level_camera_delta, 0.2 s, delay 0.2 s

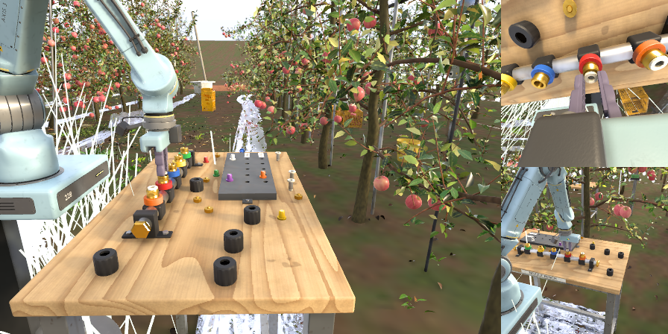R -198 215 684, 0 100 0, 0 0 -100, 18. Camera 1155, 0 30 95, 100 0 0

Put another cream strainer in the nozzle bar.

R500502500500500500490
